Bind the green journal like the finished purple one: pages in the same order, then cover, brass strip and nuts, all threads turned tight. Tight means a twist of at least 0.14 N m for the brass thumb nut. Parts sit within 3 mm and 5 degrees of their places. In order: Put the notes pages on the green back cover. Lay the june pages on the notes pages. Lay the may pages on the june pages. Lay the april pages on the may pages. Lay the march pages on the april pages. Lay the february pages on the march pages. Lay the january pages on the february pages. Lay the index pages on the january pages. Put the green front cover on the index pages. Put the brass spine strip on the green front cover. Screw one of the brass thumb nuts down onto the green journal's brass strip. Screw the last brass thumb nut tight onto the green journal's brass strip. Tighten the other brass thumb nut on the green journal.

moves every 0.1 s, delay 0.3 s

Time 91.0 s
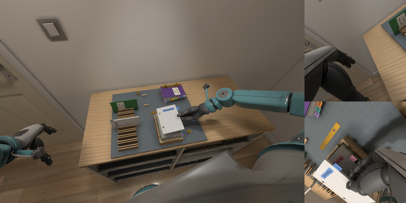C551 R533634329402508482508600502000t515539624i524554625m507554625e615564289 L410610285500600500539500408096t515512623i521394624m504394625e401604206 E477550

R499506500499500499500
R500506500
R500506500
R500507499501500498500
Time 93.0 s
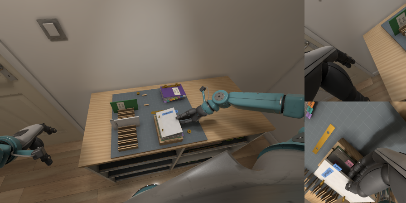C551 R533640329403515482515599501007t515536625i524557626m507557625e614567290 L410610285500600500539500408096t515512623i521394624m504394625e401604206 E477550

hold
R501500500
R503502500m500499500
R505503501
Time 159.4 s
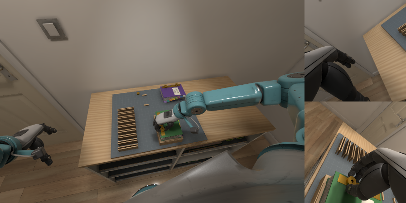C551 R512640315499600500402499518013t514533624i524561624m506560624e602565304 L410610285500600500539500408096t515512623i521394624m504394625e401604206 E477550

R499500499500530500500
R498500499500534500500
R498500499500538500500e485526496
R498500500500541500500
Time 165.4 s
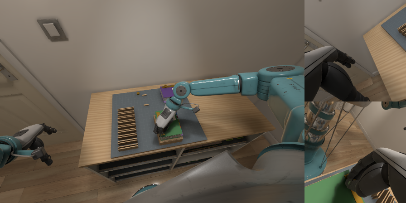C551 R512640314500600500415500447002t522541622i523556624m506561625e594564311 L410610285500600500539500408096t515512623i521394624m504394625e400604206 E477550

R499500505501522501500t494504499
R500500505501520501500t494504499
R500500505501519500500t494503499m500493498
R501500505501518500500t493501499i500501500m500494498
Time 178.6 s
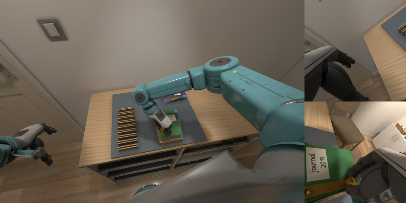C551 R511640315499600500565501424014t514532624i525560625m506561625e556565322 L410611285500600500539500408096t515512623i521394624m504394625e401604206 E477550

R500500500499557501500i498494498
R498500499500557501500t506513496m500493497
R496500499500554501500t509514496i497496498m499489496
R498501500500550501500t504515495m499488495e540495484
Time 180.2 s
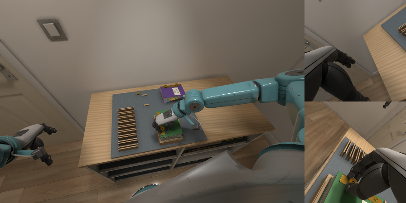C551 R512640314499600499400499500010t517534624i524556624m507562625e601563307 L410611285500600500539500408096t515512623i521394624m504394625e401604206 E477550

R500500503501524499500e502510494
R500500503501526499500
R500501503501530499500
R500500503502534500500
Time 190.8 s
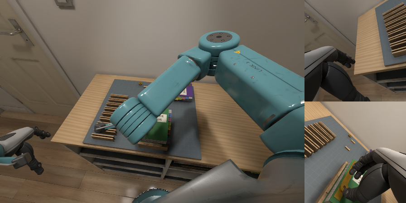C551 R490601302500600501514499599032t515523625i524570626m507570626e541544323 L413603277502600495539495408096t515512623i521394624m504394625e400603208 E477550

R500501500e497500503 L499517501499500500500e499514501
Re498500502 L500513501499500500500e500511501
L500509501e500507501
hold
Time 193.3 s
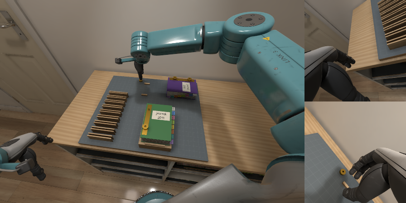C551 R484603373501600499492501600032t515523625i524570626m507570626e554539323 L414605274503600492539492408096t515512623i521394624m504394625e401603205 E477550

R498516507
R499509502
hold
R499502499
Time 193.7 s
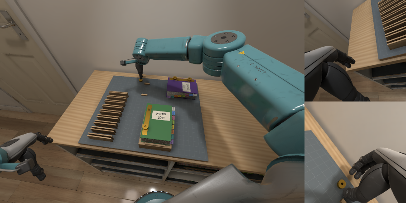C551 R483615387501600499488501599032t515523625i524570626m507570626e544547322 L414605274503600492539492408096t515512623i521394624m504394625e401603206 E477550

hold
hold
hold
R500509500
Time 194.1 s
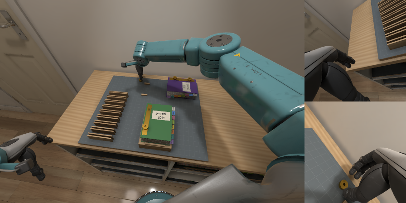C551 R483616387500600499488501599032t515523625i524570626m507570626e543548322 L414605274503600493539492408096t515512623i521394624m504394625e401603206 E477550

R499516500500500501500
R499517500
R500513500
R500507500
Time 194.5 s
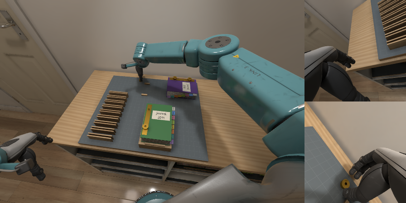C551 R482619387500600499488501599032t515523625i524570626m507570626e543549322 L414605274503600493539492408096t515512623i521394624m504394625e401603206 E477550

hold
hold
Rt500504500i500496500m500497500
Rt500506500i500494500m500494500
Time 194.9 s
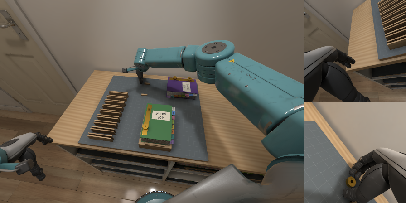C551 R482623387499600499488500599032t515523625i524570626m507570625e542552321 L415605274503600493539492408096t515512623i521394624m504394625e401603206 E477550

Rt500507500i500494500
Rt500507500i500494500m500494500
Rt500506500i500494500m500494500
Rt500507500i500493500m500494500
Rt500505499i500493499m499494499
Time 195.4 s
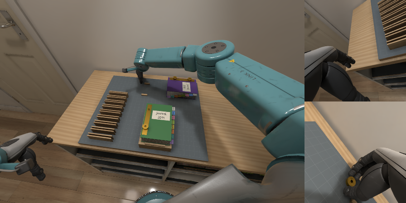C551 R482623387499600499488501599021t515528625i524564626m507564626e542552321 L414605274503600493539492408096t515512623i521394624m504394625e401603206 E477550

Rt500506498i499497499m499498499
Rt501512496i499497498m499497498
R500501500t501517494i498495497m500495497
Rt501516495
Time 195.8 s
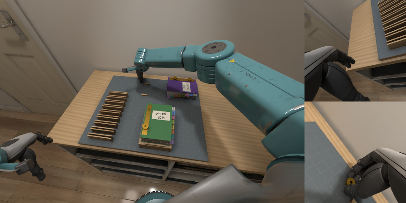C551 R482623387499600499488501599015t515530626i525559626m507560626e542552321 L414605274503600493539492408096t515512623i521394624m504394625e401603206 E477550

R499499500i498492498m500493497
R500495500500499500500t501513496
R500486497500495500500
R501479493500489500500
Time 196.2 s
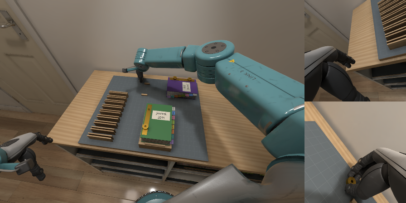C551 R482623387500600499488501599013t515533624i524560625m506560625e542552321 L414605274503600493539492408096t515512623i521394624m504394625e401603205 E477550

R503476488500478500500
R504477483500469500500e536483503
R504477479500464500500
R504478478500462500500
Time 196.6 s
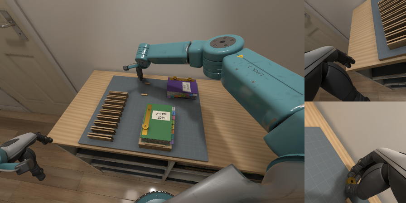C551 R483615384500600500470500595013t515533624i524560626m506560625e550548323 L415605274503600493539492408096t515512623i521394624m504394625e401603206 E477550

R504478478499461501500
R504479479499461501500
R504479478499462500500
R504479478500462500500
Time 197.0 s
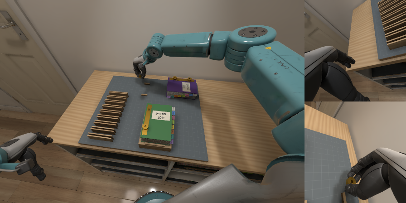C551 R484607376500600500430500571013t515532624i524560626m506560625e561544323 L414605274503600493539492408096t515512623i521394624m504394625e401603205 E477550

R504480478500461500500
R504483478499461500500e494501501
R503489478499461500500e488501502
R503495478499462500500e484503502
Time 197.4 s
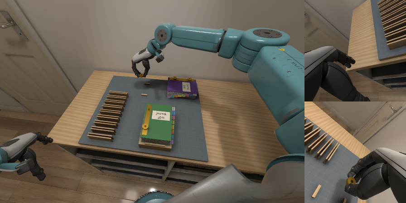C551 R486598367500600501403500522013t515532624i524560626m506560625e568545322 L414605274503600492539492408096t515512623i521394624m504394625e401603205 E477550

R504499477499462500500e480504502
R504500477499461500500e478503501
R503500478499461500500e475502500
R503501478500462500500t500513496i499491497e475501501
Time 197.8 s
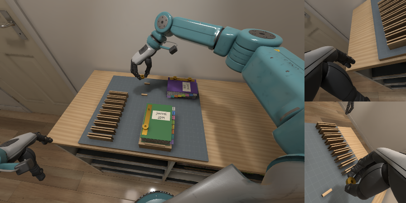C551 R488594356500600500408500460013t515532624i524560626m506560625e562546323 L414605274503600493539492408096t515512623i521394624m504394625e401603205 E477550

R504500478500462500500e477499500
R505500478500462499500e477498499
R504500478500462499500e479498498
R503500478500462500500e481498498
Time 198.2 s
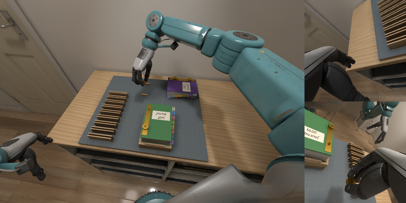C551 R489594348499600500439499421013t515532624i524560626m506560625e555546323 L414605274503600492539492408096t515512623i521394624m504394625e401603205 E477550

R504500478500462500500e485498498
R504500478500462500500e487490499
R503500478500462500500e489480498
R503499478500463499500e488472497
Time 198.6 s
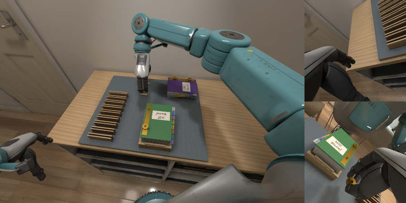C551 R492594337499600500499500400012t514532624i525559626m506560625e545545322 L414605274503600492539492408096t515512623i521394624m504394625e401603205 E477550

R504499479500463499500e490477497
R504500479500462500500e491482497
R505501479500463500500e493484497
R504501479500465500500e495486497
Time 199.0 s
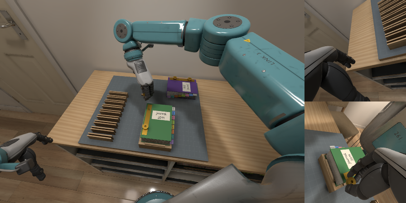C551 R493593329500600500546500411012t514532624i525559626m506560625e541538322 L414605274503600492539492408096t515512623i521394624m504394625e401603205 E477550

R503502483500471500500e497492498
R502502488500479500500e498497499
R501503494499489500500e499498499
R500503498e500502500
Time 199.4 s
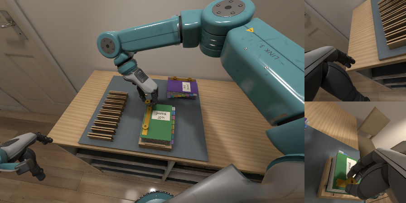C551 R495594319500600500588500452012t514532624i525559626m506560625e538530320 L415605274503600492539492408096t515512623i521394624m504394625e401603206 E477550

R500503500500500500500e500501500
Rt502513497e500500500
hold
hold
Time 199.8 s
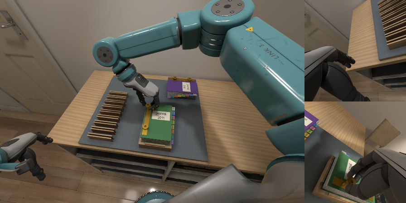C551 R495595318500600499592500461012t514532624i525559626m506560625e538530320 L415605274503600492539492408096t515512623i521394624m504394625e401603205 E477550

R500504500
R500508500500499500500
R500509500
R500507500
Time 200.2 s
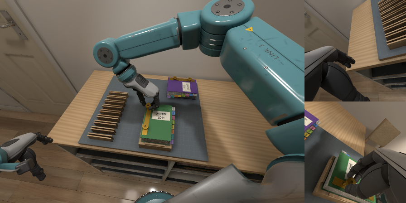C551 R495596318500600499592500461013t515532625i525559626m506560625e538531320 L414605274503600492539492408096t515512623i521394624m504394625e401603205 E477550

R500506500
R500506500501504500500
R500506501500525500500
R500505501500547500500e517507504
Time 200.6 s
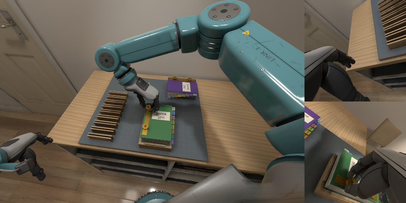C551 R495599318500600499592500462012t515532625i524559625m506560625e537532320 L414605274503600493539492408096t515512623i521394624m504394625e401603206 E477550

R501503501500558500500e527506506
R501500500500560500500
R501500500500560501500t503514496i497492497m500494498e544502504
R501500500500560501500
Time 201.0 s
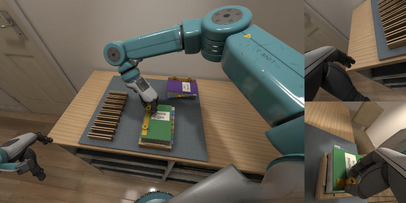C551 R495601318500600500566500425012t515532625i525559626m506560625e540535321 L414605274503600492539492408096t515512623i521394624m504394625e401603205 E477550

R501500500499560500500e552496497
R500500500499558500500
R500500499499554501500e546492491
R500500499500550501500
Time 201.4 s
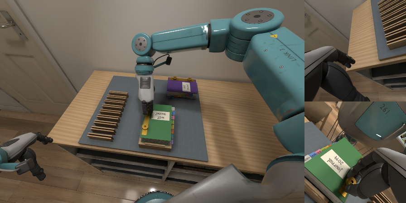C551 R495601318500600501473501404013t514532625i524559626m506560625e563535323 L414605274503600493539492408096t515512623i521394624m504394625e401603205 E477550

R500500499500543501500
R500499499499536501500e522485490
R500499499499530501500
R500500499500526500500e508488494
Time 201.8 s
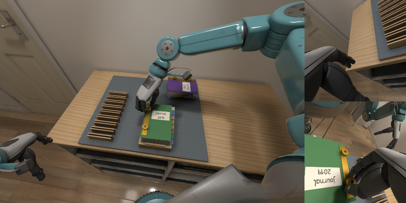C551 R495600318500600501419501441013t515532625i523559626m506559625e577532319 L414605274503600493539492408096t515512623i521394624m504394625e401603205 E477550

R500500499500522500500e506494496
R500500499500519500500e506496497 Le500500501
R500499499499517500500e506499497
R500499499500515500500e506503498
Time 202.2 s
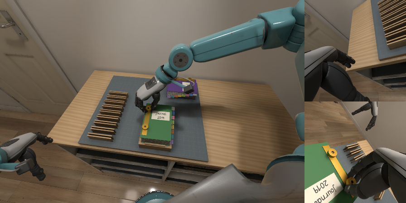C551 R495600317500600501401500484013t515532625i523559626m506560625e585525315 L415605274503600493539492408096t515512623i521394624m504394625e401603206 E477550

R499500500500514500500 Le500501501
R499500500500514500500e505509500
R500500500500514500500
R500499499500515500500
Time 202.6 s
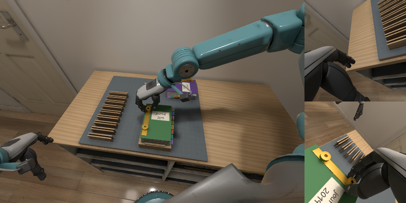C551 R495601318500600500400500507013t514532625i523559625m506560625e586527315 L414606274503600492539492408096t515512623i521394624m504394625e401604205 E477550

R500500499500516500500
R499500500500518500500
R499500500500523500500
R499500500500529500500
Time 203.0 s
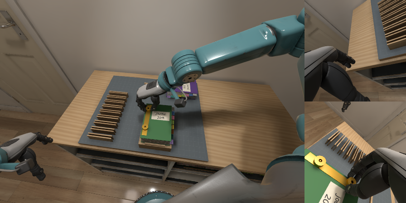C551 R495601317500600501403500525013t514532625i523559625m506560625e588529315 L414605274503600493539492408096t515512623i521394624m504394625e401603205 E477550

R499500500500534500500e482504509
R499499500500536500500
R499499500500535500500
R499500500500533500500e468501510
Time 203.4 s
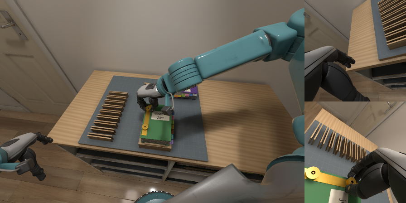C551 R495601317500600500419500559013t514532625i523559625m506560625e585532316 L414605274503600492539492408096t515512623i521394624m504394625e401603205 E477550

R499499500500530500500
R499499500500526499500
R499500500500524499500e470497504
R499499500500522499500
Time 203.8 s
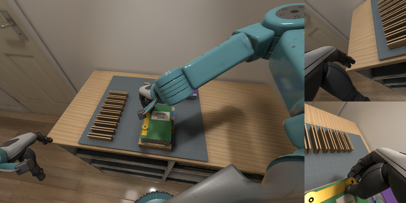C551 R495600317499600500462500592013t514532625i523559625m506560625e571533321 L414605274503600492539492408096t515512623i521394624m504394625e401603206 E477550

R499499500500521500500e475498501
R499500500500521500500
R499499500500522499500
R499499500500522499500e478502500
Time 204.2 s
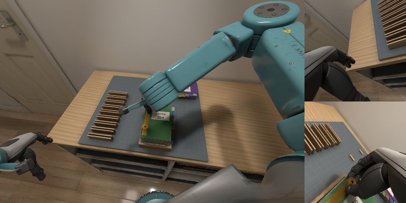C551 R495601318500600500494500600013t514532625i523559625m506560625e560532322 L414605274503600492539492408096t515512623i521394624m504394625e401603205 E477550

R499499500500522500500e477493498
R499499500500522500500e478486497
R499499500500522499500e478485496
R499499500500520499500t505514495e482487496
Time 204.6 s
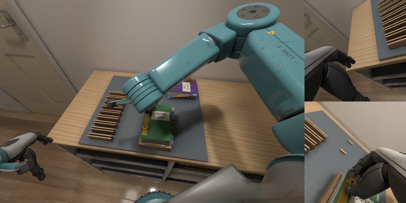C551 R495601318500600500526500597013t514532625i523559625m506560625e551532322 L414605274503600492539492408096t515512623i521394624m504394625e401603205 E477550

R499499500500513500500
R499499500
hold
hold
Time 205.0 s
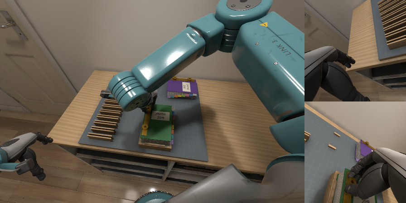C551 R495601318500600500549500587013t514532625i523559625m506560625e545528321 L414605274503600493539492408096t515512623i521394624m504394625e401604205 E477550

R499499500500507499500e491492497
R499499500499513499500e486489495
R499499500499510500500
hold
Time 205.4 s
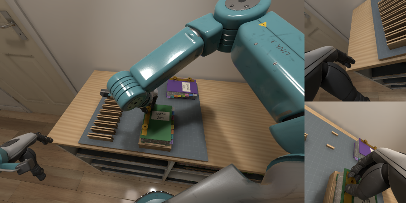C551 R495601318500600501552500585013t515532624i523559626m506560625e544528321 L414605274503600492539492408096t515512623i521394624m504394625e401603205 E477550

R499499500
Rt502514496m500494497
Rt502510498i499493498m500495498
R499498500500498500500t501503499i500498499m500498499
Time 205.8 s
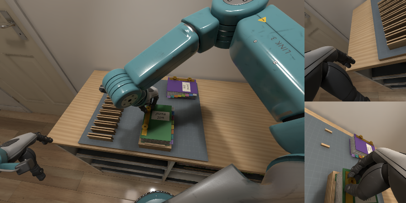C551 R495601318500600500561500579013t515532624i523559626m506560625e542525320 L414605274503600493539492408096t515512623i521394624m504394625e401603205 E477550

R499497500500496500500t500499500i500501500m500501500
R499497500500494500500t500499500i500501500m500501500
R499496500499488500500t500498500i499502500m500502500
R500496500495471501500t500498500i499502500m500502500e525490501
R500496501491455502500t500496500i499504500m500503500e546490502
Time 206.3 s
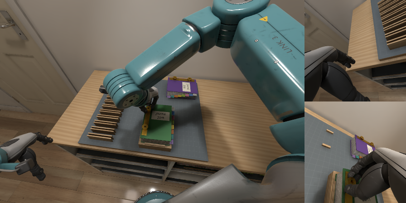C551 R495600318499600500557500582016t515530625i524561626m506562626e542524320 L414605274503600492539492408096t515512623i521394624m504394625e401603205 E477550

R501496502488448502500t500498500i500503500m500503499e556496500
R500497502488446500500i500503500e552500497
R498499502490446498500i501502500
R498498502491447497500
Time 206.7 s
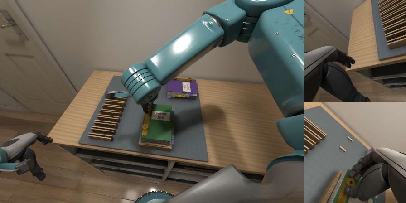C551 R495599318500599488504512599023t515527625i523564626m506565626e559522320 L414605274503600493539492408096t515512623i521394624m504394625e401603205 E477550

R498499501493449495500e518501497
R497499500495450495500
R497500498496450495500
R498500498498449495500
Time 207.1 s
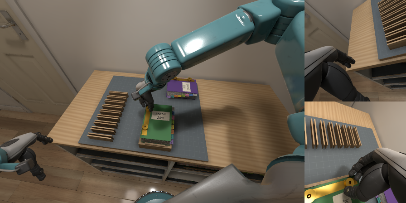C551 R495598318515597481441525577024t515527625i524566626m506567625e571523319 L414605274503600493539492408096t515512623i521394624m504394625e401603205 E477550

R499500498499448496500
R500500497500446497500e492509504
R501500496500445499500
R502500497500444501500e493510503
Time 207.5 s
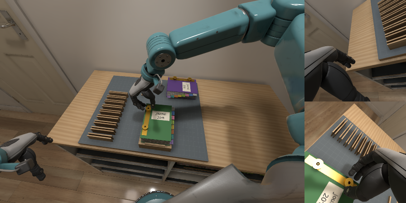C551 R494597318532594495407533516024t515527625i524566626m506567625e572524319 L414605274503600493539492408096t515512623i521394624m504394625e401603205 E477550

R503500498499444502500
R503501498497444503500
R503502500495444503500e486513504
R503501502494444502500
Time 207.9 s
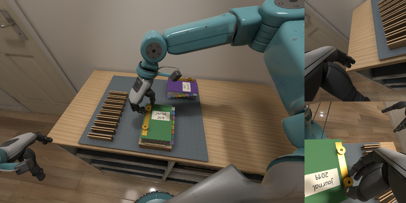C551 R495598317524595522431533436024t515527625i524566626m506567625e567530321 L414605274503600493539492408096t515512623i521394624m504394625e401603205 E477550

R502501502492445501500
R502501502491445499500e471508502
R501502503490445497500
R499502502490445495500e461503498
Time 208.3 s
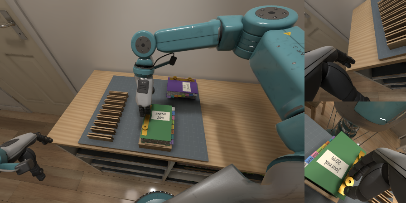C551 R495598317500597522500522403024t515527625i524566626m506567625e560536323 L414605274503600493539492408096t515512623i521394624m504394625e401603206 E477550

R498505502491445493500e458496495
R499507501493449492500e460489493
R499505501496468494500e474490494
hold
